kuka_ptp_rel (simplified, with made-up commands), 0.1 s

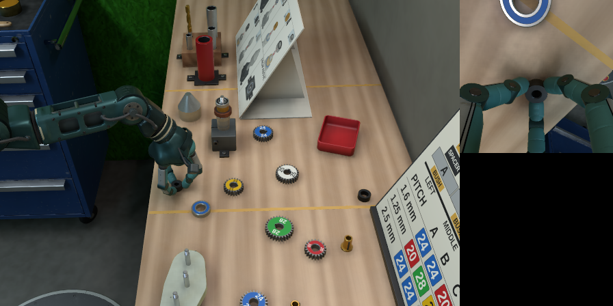R joints 5 -1 90 -14 -52 -158, 436 -54 15, 0 0 -100, -92 39 0, 20, tips 0 -18 152, 16 9 152, -16 9 152. Torso joints 841. Base. Camera 204 -832 858, 31 66 -68, 89 -45 -3

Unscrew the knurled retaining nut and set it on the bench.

GRIP(6.2)
SET_thumb({thumb_x 0.0, thumb_y -5.0, thumb_z 2.9})
SET_index({index_x 5.0, index_y 4.0, index_z 3.0})
SET_middle({middle_x -5.0, middle_y 4.0, middle_z 3.0})
